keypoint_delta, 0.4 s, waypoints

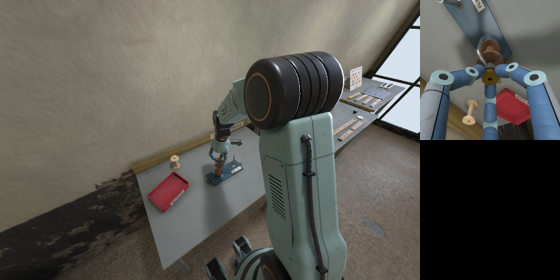R 51 569 466, -1 100 1, -49 0 -87, 17, tips 0 -16 146, 14 8 146, -15 9 145. Base. Head -32 43. Camera 735, 0 68 73, 100 0 0

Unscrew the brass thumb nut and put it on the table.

R500498500481500490518500510t500518491i478488486m521488486 B500500500 E500500
